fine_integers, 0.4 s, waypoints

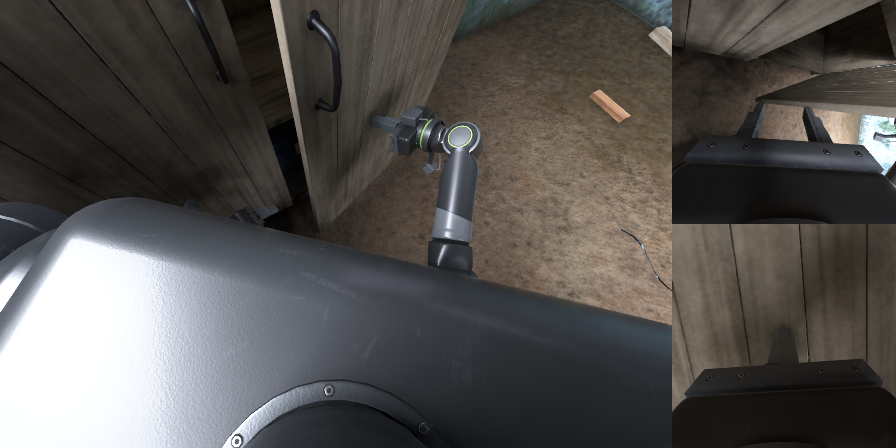R 577 29 486, 39 85 -36, -90 43 2, 0. L 306 244 393, 69 -22 -69, 47 -58 66, 55. Camera 106 14 992, 35 9 -93, 24 -97 0
57697,2887,48612,-10659,17070,7562,0,30616,24402,39326,22707,10131,8013,5550

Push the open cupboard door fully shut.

62018,7904,48575,-11504,17128,7653,29,30618,24401,39330,22699,10124,8016,5550
